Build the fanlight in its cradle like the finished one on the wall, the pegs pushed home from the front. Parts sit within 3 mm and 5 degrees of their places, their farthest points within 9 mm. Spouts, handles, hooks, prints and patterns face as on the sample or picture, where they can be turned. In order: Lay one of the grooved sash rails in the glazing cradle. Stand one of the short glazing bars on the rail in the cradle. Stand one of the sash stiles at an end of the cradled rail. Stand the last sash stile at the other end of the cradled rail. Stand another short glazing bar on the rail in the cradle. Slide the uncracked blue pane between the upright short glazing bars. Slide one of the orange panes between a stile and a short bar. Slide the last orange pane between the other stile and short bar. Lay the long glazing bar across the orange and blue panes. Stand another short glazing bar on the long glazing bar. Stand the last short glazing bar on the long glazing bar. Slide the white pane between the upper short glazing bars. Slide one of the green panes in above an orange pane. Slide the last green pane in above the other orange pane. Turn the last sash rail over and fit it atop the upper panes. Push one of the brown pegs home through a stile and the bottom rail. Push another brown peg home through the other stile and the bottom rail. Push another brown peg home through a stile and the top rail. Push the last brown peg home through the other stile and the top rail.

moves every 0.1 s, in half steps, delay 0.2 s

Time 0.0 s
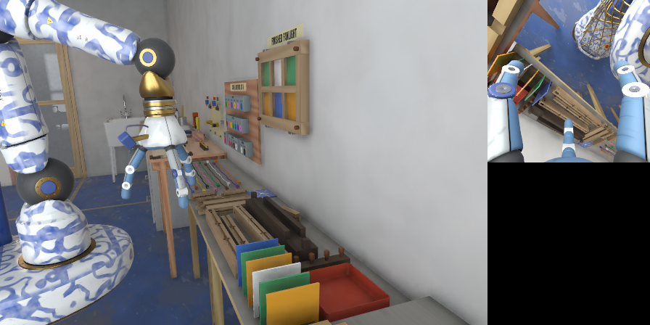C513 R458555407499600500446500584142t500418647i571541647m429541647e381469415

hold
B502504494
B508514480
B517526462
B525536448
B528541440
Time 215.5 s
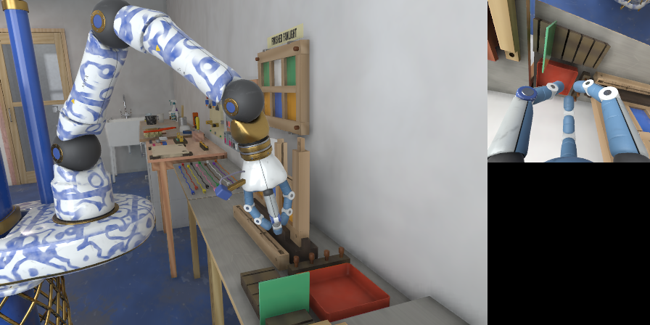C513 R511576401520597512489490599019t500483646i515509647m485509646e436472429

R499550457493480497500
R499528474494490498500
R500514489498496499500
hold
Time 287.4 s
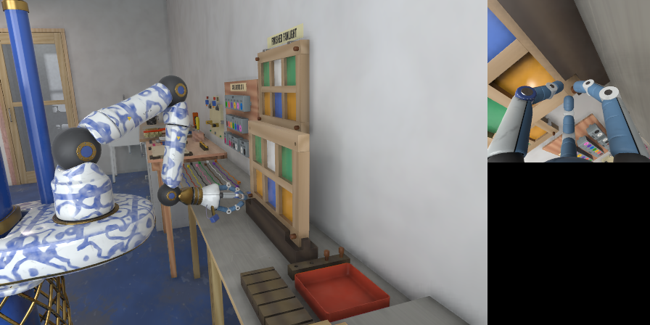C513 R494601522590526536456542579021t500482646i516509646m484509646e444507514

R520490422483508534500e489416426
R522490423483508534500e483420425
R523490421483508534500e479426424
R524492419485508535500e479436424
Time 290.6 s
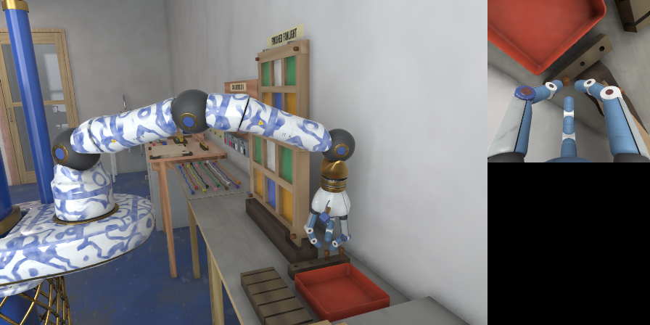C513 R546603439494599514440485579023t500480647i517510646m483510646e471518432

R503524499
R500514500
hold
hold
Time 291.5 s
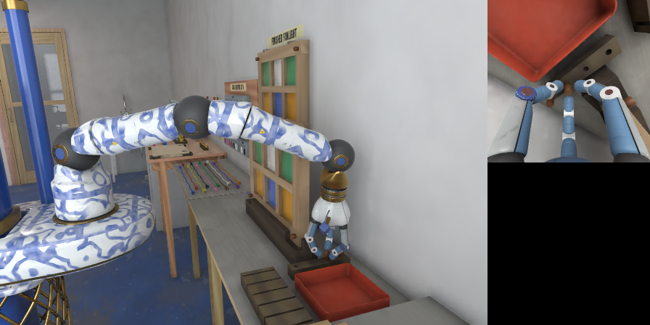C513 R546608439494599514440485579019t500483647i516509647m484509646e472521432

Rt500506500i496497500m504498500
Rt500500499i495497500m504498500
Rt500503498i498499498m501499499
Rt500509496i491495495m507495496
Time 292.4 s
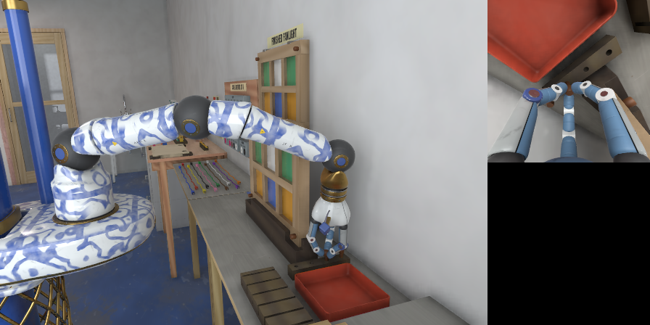C513 R546608438494599514440485579008t500489647i511507647m489506646e472521432

hold
R499482502
R500462500
R496442499
R487436495
R456448481
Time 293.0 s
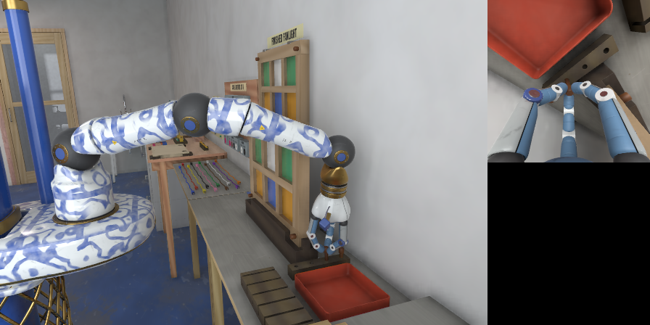C513 R546603439494599514440485579008t500489647i511507647m489506646e471517432

R425466468500500500500
R404478460499500497500
R399482460498502495500
R416482473492506486500
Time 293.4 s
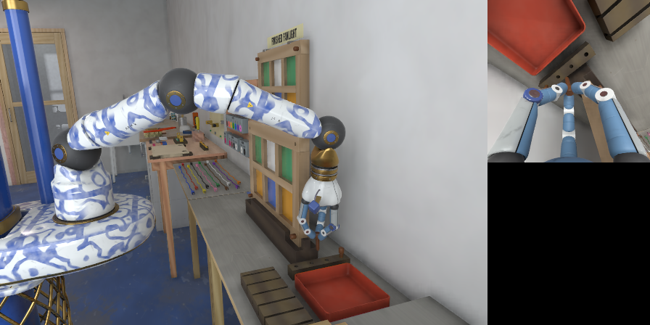C513 R535594434495599514440486579008t500489647i511507647m489506646e460498425

R437482487489512477500
R461480502487514472500
R479480509486516469500i483488488
R490482515488516468500
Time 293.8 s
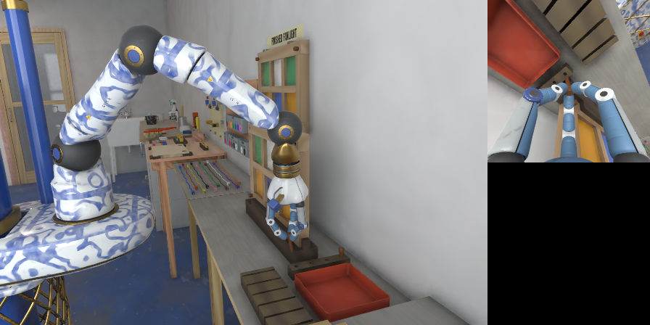C513 R520591429506599509443496582008t500489647i511507647m489506646e448484424

R492480516491514467500
R492478516492514465500
R492478516495516466500
R492476516500514466500
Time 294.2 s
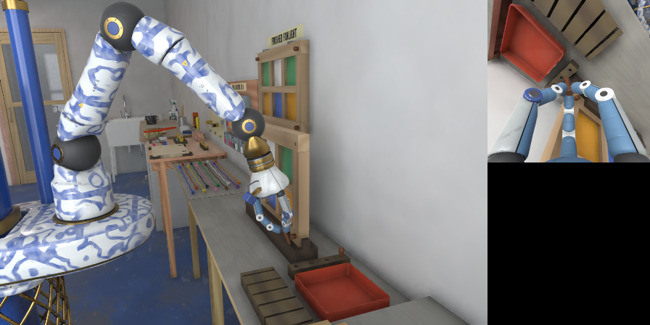C513 R518586431531595499454516588008t500489647i511506646m489506646e438472433

R492474516502512465500
R491470518507512464500
R491468518511510464500
R491468514515508465500
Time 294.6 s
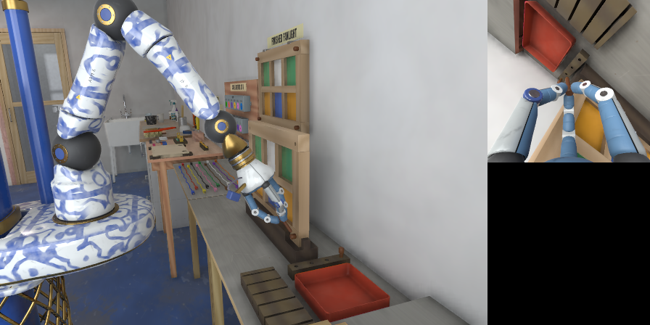C513 R517581434554584494469526592008t500489647i511506646m489506646e432465444

R489468511519504466500
R492466510522502470500
R495464509526500471500
R495464509528496472500
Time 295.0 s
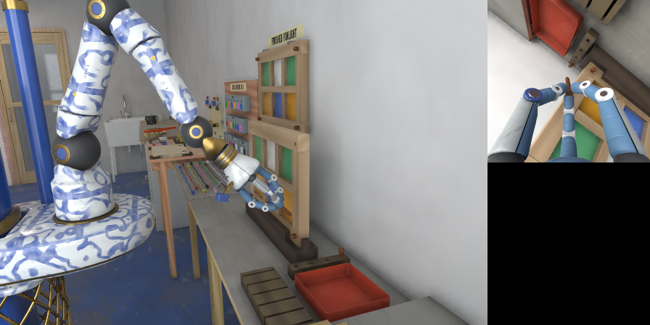C513 R515573438575567500482521596008t500489647i511506646m489506646e425462445

R493464508529496473500
R493464506529496473500
R493464506529494474500
R496464505531492475500
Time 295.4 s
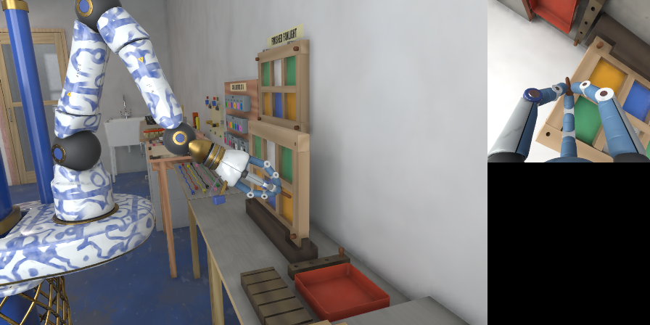C513 R514565440586549512484504599008t500489647i511506646m489506646e423462441

R494464504531492475500
R497464503531492475500
R497464503530492477500
R497464503530492477500
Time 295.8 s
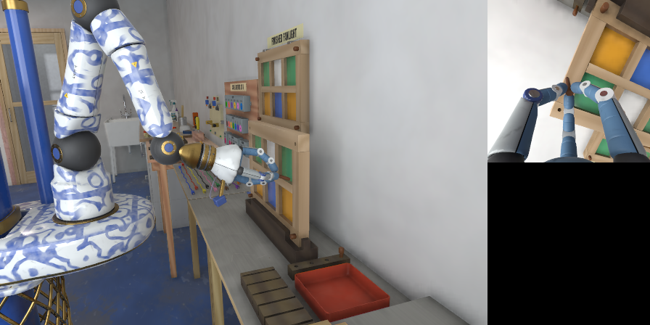C513 R513557441592531524479488597008t500489647i511506646m489506646e424463437

R497464503530492477500
R499464504532490476500
R500466504530490477500
R507474505523492483500
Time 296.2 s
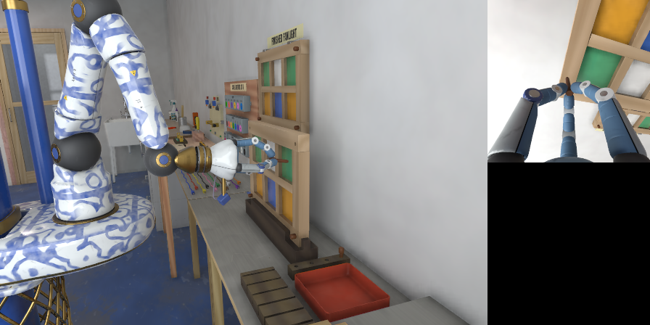C513 R512549442594510533471471591008t500489647i511506646m489506646e427466430

R516482508515496488500
R515490506509498493500
R509498503i482490489m516491490
hold
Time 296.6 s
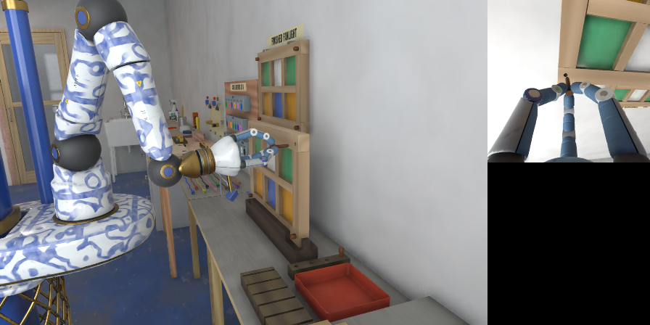C513 R514542444592492539462459583008t500489647i511506646m489506646e431470425

hold
hold
R505502498
R510502497
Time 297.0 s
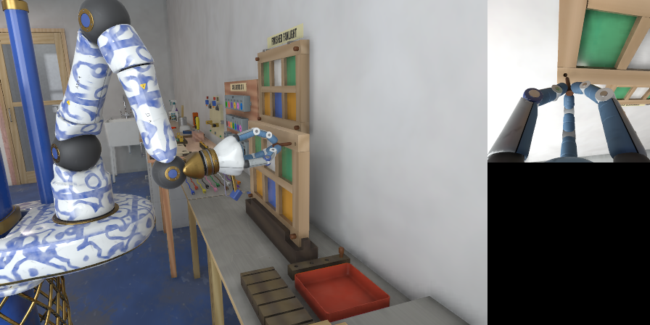C513 R515542444592490539461459582008t500489647i511506646m489507646e432471425

R507502498
hold
hold
R509498503
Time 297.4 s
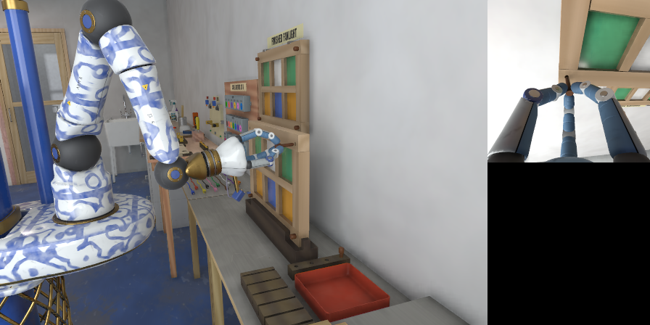C513 R516543444592490539461459582008t500489647i511506646m489507646e433472424

R519498505499500504500
R529494509497500509500
R533490510495500513500
R534492513497500514500
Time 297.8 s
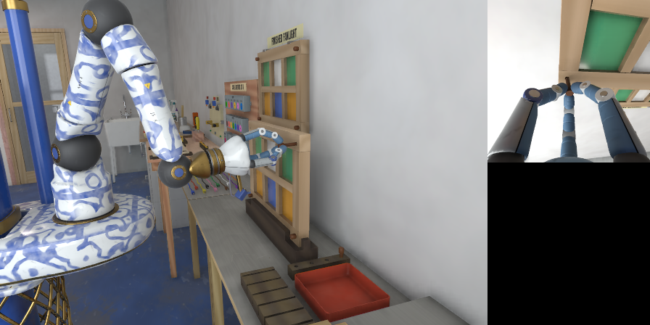C513 R520542445592493539462458583008t500489647i511506646m490507646e432471426

R533494510498500512500
R523496507497500507500
R515498506
hold
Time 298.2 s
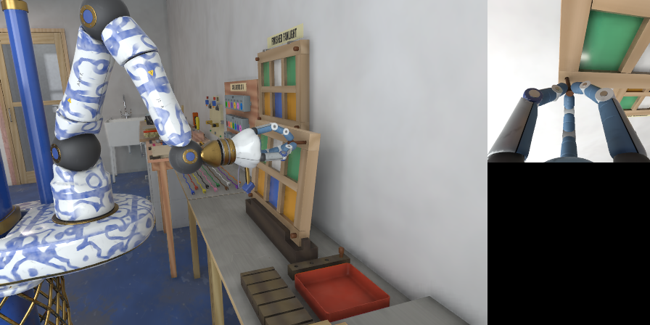C513 R525541446592501539465457583008t500490647i511506646m490507646e431469430

hold
hold
R496504499501500496500
R486506497503500493500
R479508494502500490500
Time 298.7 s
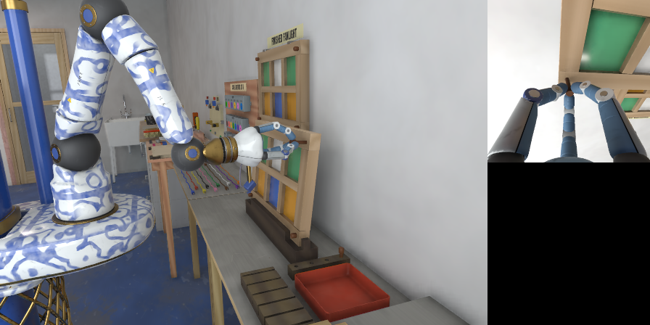C513 R526541447592502539465458584008t500490647i511506646m490507646e431468430

R473508492502500488500
R476508491502500490500
R483506494503500493500
R491502497
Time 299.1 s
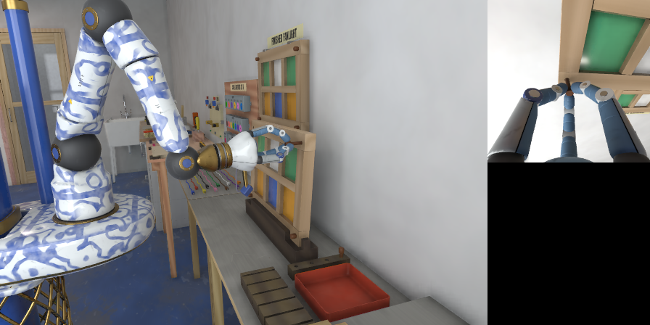C513 R521542445592494539462459583008t500489647i511506646m490507646e433471427

hold
hold
hold
R500500500t500507497i490495495m508495496
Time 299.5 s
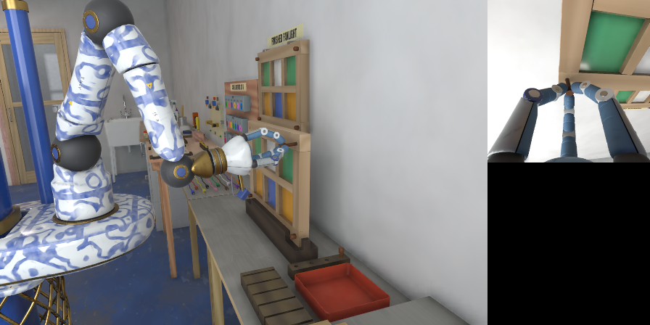C513 R519543445592491539461459582009t500489647i511506647m489507646e434472426

Rt500499500i499500500m501500500
Ri501500500m499500500
Rt500499500i501501500m499501500
R494500498t500499499i502501499m499501499
R488500498t500498499m498501499
R482498496
R481498495t500499500m499500500
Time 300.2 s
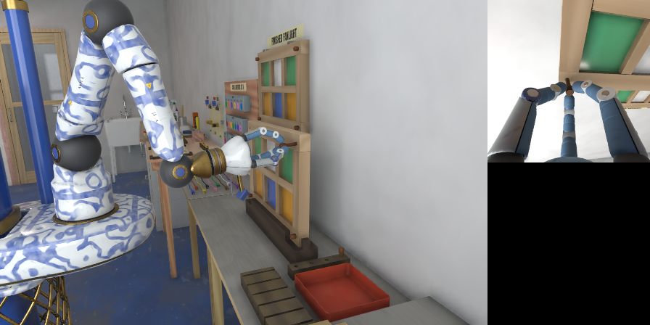C513 R518543444592492539461459582014t500487647i514508647m487508646e433471425

R486500497t500498500m501499500
R493500497m501499501
Rm500499501
Rm499500501
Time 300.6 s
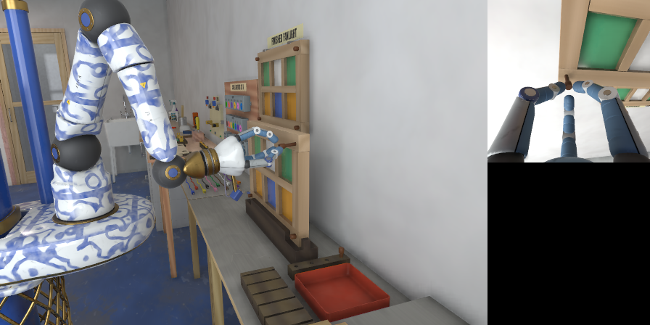C513 R515543444592492539461459582016t500484646i514508646m487508646e432471425

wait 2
Rt500505500i496498500m504498500
hold
Rm504497500
Rt500505500i496498500m505497500
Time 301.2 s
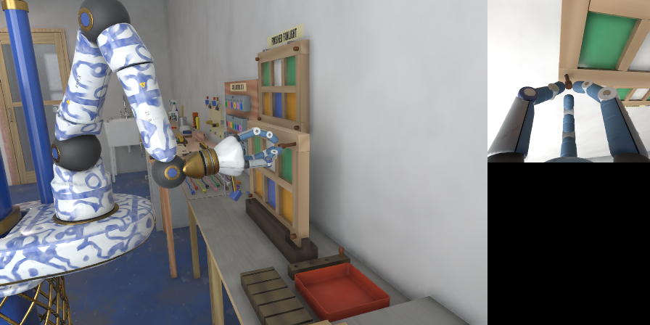C513 R515543444592491539461459582011t500487647i512507646m489507647e432471425

Rt500505500i496498500
Ri496498500m505497500
Rt500505500i496498500m505497500
Ri496497500
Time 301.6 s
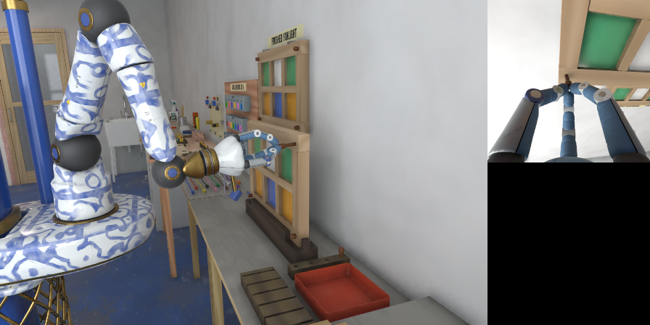C513 R515543444592492539461459582001t500492647i508505647m493504647e432471425

Rt500503498i497498498m504497497
Rt500506497i494496496m508495495
R506500502i494496496
R516498504
R528496506
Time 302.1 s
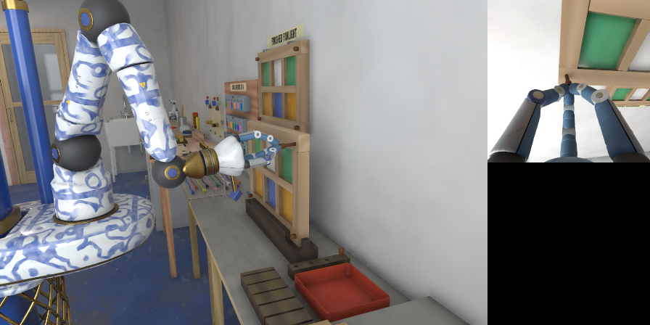C513 R515543444592491539461459582000t500493647i507504647m494504648e432471425

R537496510t500516491i481489487m520488486
R545494512t500526482i469482473m532481471
R546494515t500530477i465479466m537478463
R549496516t500526482i469482473m533480470e515510499
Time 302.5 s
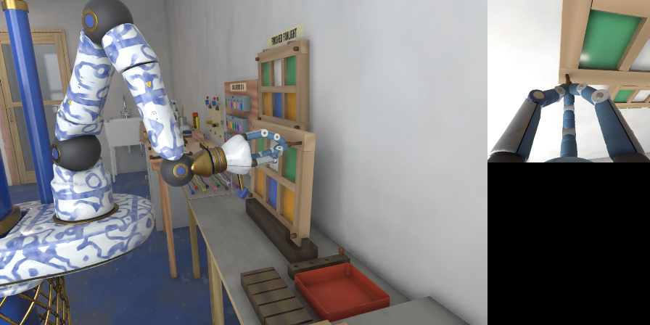C513 R522542445592491539461459582000t500494647i506504646m494504647e434472426

R553500518t500522486i474484479m529483476
R550504514t500518489i478487484m524485481
R543504516t500515492i483489489m520488486
R536504513t500510495i489492494m515491491
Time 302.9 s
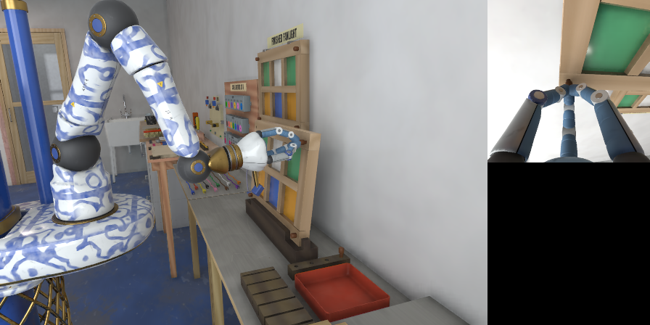C513 R530542448592491539461459582000t500495646i505504645m495504647e438474426

Rt500506497i494495497m510494494
R519504507t500507497i493494497m511493494
R499502502t500508496i492493496m513492492
R485502499t500509495m514492491
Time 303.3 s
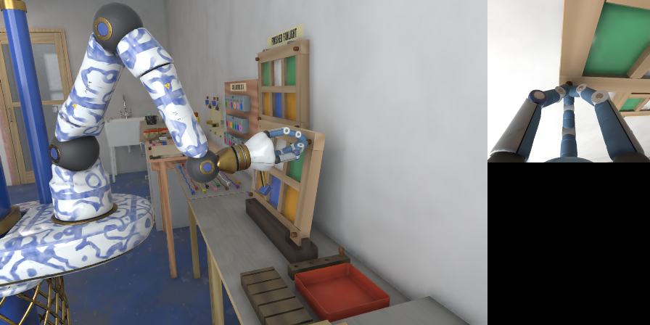C513 R533542449592491539461459582000t500495647i504505645m493504648e439475426

R474504495t500511494i490492494m515491490
R467502492i488492493m517491489
R466502489t500508496i492494495m512493493
R467502490t500507497i493495496m510494494
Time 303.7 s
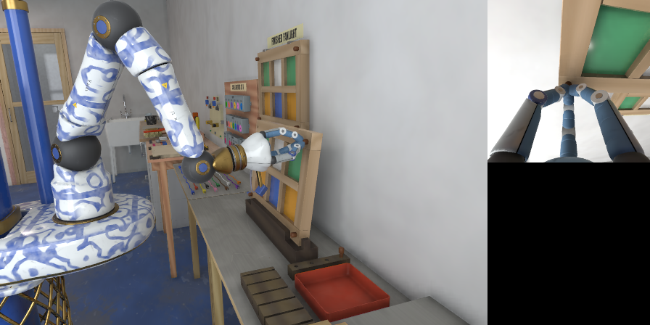C513 R529542448592491539461459582000t500494647i505504646m493504648e437474426

R466502489
R464502489t500508496i491494495m511493493
R464500489t500509495i490494494m512493492
R471500491t500510494i489493493m514492491
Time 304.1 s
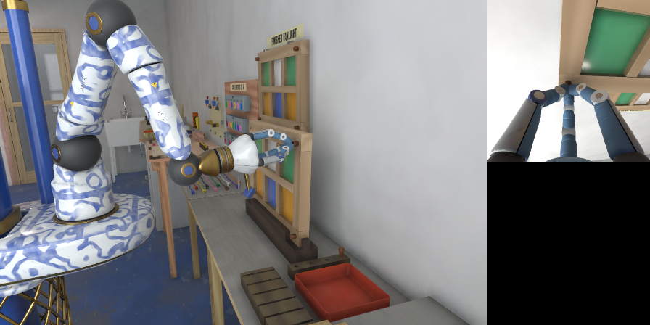C513 R521543445592492539461459582000t500494648i506504647m494504648e433472425

R484500496t500511494i488492493m515491491
Rt500512494i487492492m516491490
Rt500512493i486491491m517490489
Rt500513493i485491490m518490488
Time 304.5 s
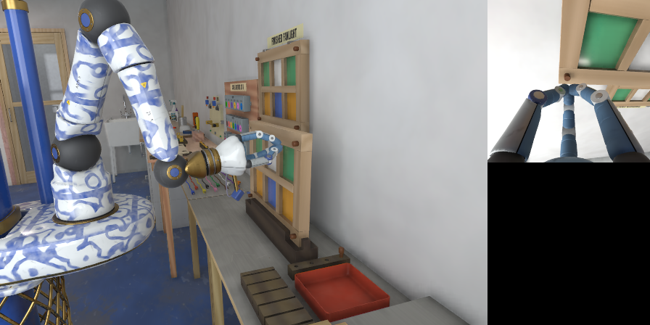C513 R516542444592492539461459582000t500494647i506504647m494504648e432471425

Rt500507496i493495496m510494494
Rt500504498i496497498m506496496
R506506496497502501500t500502498i498498498m505498497
R516514487492504504500t500496499i503502499m498502498
R532524476486506508500t500489499i509506500m491506499
R549538465480510514500t500487499i511507500m489507499
R561548457476514519500t500490500i509505501
